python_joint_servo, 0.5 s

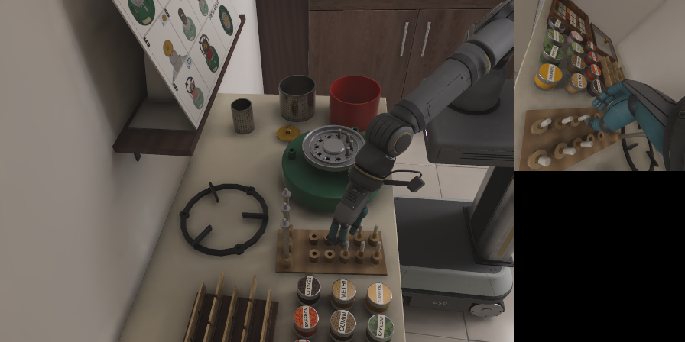R joints -81 50 -38 71 40 32 -15, 385 515 94, 0 0 -100, 64 77 0, 22, tips 13 22 104, 20 56 106, 5 57 105. Torso joints 498. Base. Camera 427 1001 775, 17 -68 -71, -98 -16 -9
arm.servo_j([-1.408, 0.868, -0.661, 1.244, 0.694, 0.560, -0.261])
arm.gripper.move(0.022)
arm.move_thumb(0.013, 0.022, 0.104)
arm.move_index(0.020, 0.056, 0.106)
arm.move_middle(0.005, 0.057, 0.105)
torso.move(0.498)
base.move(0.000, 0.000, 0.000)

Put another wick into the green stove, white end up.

arm.servo_j([-1.392, 0.898, -0.625, 1.270, 0.710, 0.506, -0.276])
arm.gripper.move(0.003)
arm.move_thumb(0.013, 0.030, 0.104)
arm.move_index(0.020, 0.045, 0.106)
arm.move_middle(0.005, 0.047, 0.105)
